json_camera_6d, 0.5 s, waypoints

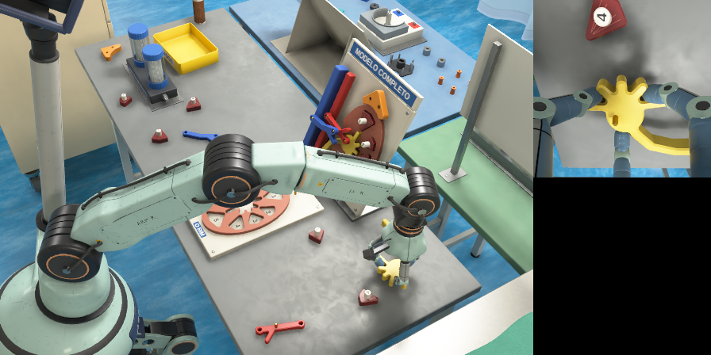R 280 198 1274, 0 68 74, 0 -74 68, 51, tips 0 -31 146, 30 15 146, -31 18 146. Base. Camera 1104, 0 -68 -73
{"arm": {"position": [0.280, 0.198, 1.274], "rotation": [-1.000, -0.003, 0.003, 0.004, -0.736, 0.677], "gripper": 0.051, "thumb": [0.000, -0.031, 0.146], "index": [0.030, 0.015, 0.146], "middle": [-0.031, 0.018, 0.146]}, "base": [0.000, 0.000, 0.000]}

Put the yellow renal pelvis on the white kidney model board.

{"arm": {"position": [0.260, 0.178, 1.251], "rotation": [-0.998, 0.046, -0.043, -0.063, -0.734, 0.676], "gripper": 0.036, "thumb": [0.000, -0.025, 0.143], "index": [0.018, 0.011, 0.143], "middle": [-0.018, 0.011, 0.142]}, "base": [0.000, 0.000, 0.000]}
